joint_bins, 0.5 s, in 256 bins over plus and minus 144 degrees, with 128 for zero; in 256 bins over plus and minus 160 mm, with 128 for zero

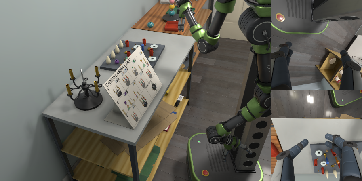R joints 57 9 125 -30 -104 -145, 261 -597 998, 1 0 -100, 30 96 0, 45, tips 0 -32 145, 12 30 147, -12 30 147. L joints 1 -25 71 -1 -109 -1, 19 223 575, -39 0 -92, -92 0 39, 126, tips 0 75 145, 12 -74 147, -12 -74 147. Torso joints 632. Base. Camera 480 1140 1810, 7 -78 -62, -100 -4 -7

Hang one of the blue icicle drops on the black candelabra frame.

128 128 128 128 128 128 91 128 128 128 128 128 128 128 128 128 128 128 128 128 128 128 255 128 128 128 128 128 128 128 128 128 128 170 94 140
